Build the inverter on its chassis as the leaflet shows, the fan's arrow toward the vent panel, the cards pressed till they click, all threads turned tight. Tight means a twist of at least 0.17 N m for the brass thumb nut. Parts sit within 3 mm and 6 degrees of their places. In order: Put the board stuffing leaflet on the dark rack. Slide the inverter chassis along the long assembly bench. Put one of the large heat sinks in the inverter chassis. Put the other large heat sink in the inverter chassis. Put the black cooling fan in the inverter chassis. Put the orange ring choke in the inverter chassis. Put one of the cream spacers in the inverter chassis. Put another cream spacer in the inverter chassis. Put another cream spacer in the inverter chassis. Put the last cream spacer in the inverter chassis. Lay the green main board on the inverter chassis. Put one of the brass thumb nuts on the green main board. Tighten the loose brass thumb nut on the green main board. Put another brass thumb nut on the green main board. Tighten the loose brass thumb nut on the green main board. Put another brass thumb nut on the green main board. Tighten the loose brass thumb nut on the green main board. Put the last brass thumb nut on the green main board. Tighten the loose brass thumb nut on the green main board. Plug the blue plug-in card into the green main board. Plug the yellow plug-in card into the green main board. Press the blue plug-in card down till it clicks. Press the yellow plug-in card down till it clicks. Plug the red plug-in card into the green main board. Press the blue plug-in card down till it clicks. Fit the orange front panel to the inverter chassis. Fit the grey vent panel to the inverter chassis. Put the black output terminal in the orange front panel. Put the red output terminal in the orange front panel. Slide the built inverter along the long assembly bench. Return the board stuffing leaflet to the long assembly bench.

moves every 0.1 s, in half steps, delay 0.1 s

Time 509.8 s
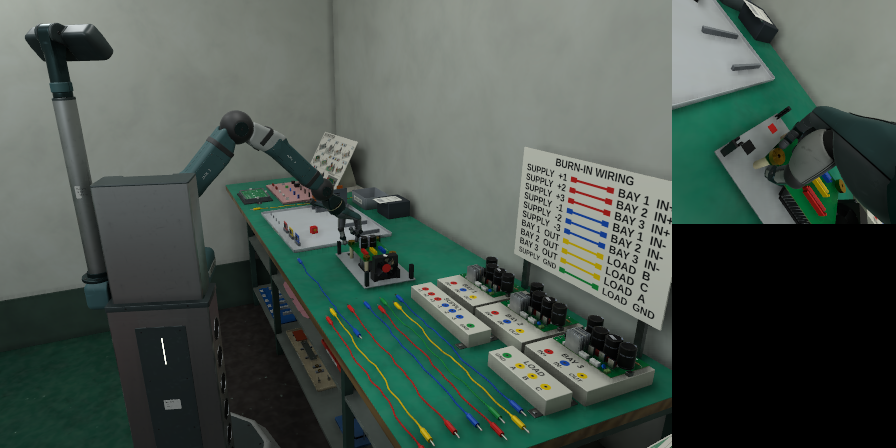C519 R506661670508599491579500561019t516523624i515571626m506544574e423551622

R494500504476456476500
R494502504478458474500
R494504504480462475500
R496504502487476485500
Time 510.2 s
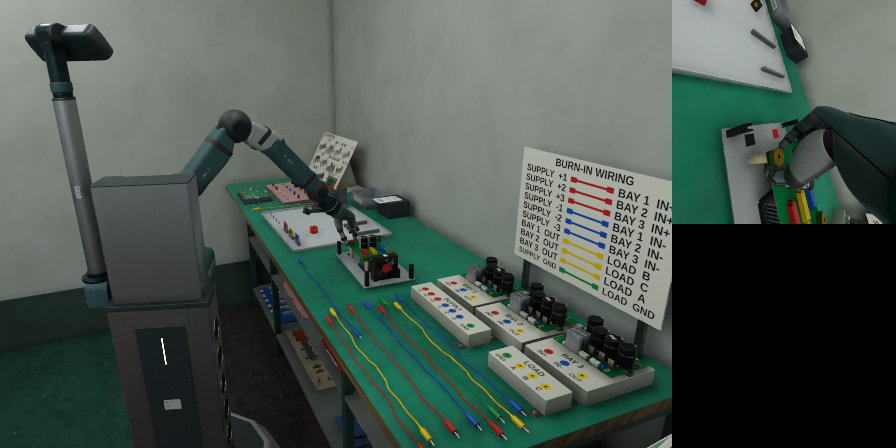C519 R506661670530593480557500583019t516523624i515571626m506544574e421550623

R498504500
R500504500
hold
hold
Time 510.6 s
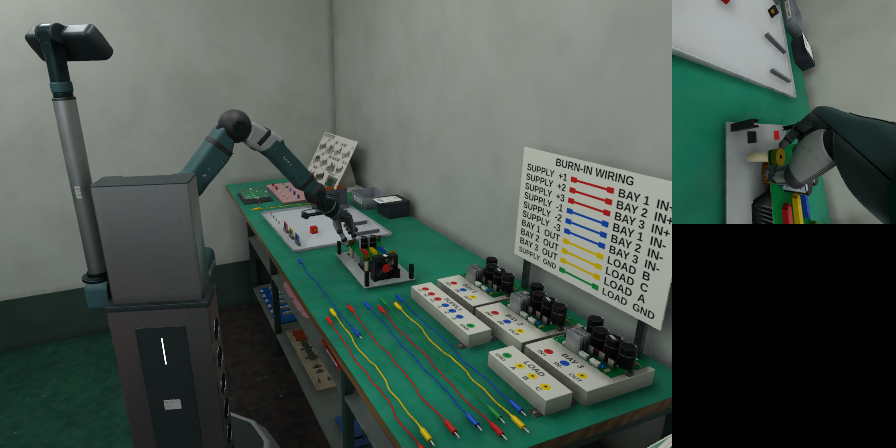C519 R506662670532592479553501585019t516523624i515571626m506544574e421551623

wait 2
Rt500505500i500493500
hold
Ri500493499
Rt500505500i500497499
Rt499504500
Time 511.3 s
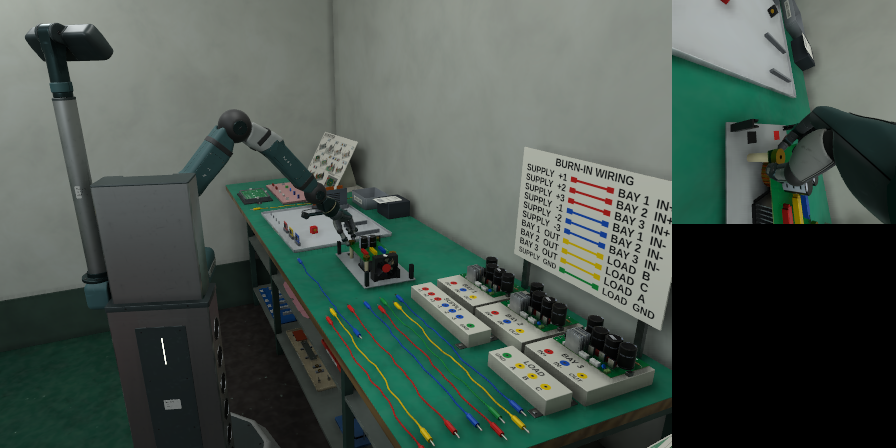C519 R506662670532592479554500584012t516527624i515565626m506544574e421551623

R498500500t499504500
Rt500503499i501494499
Rt501511497i502486496m500500497
Rt502519493i503478492
Rt502520493i503477492m500500497
Rt501518494i503480493m500500497
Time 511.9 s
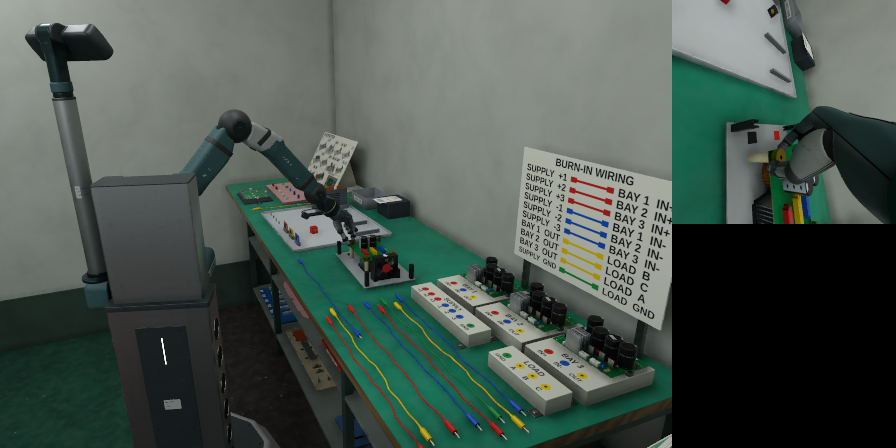C519 R506662670532592479554500584008t516531624i515564625m506544572e421551623

Rt501517494m500500497
Rm500500497
Rm500500497
hold
R500498500504504502500m500500497
R502498498507512509500
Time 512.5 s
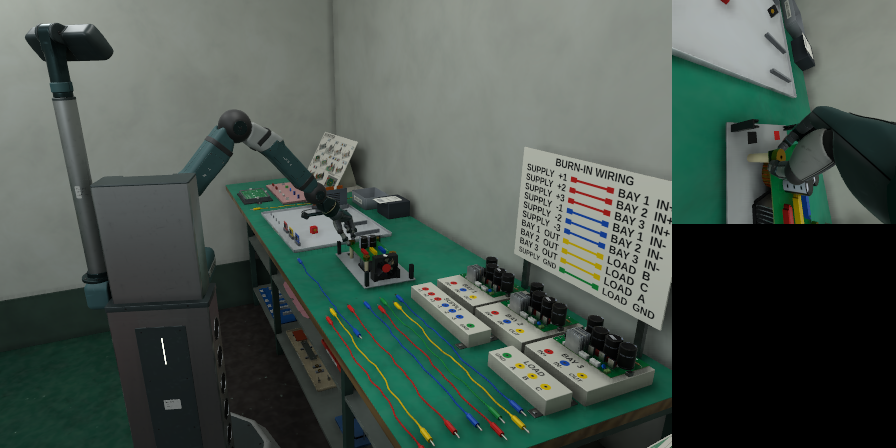C519 R506662670532592479554500584008t516531624i515564625m506544567e421551623

R504498498509520515500t501517495m500500497
R504498498511522515500
R502498498513524515500
R502498496513526515500t503519494m500501498
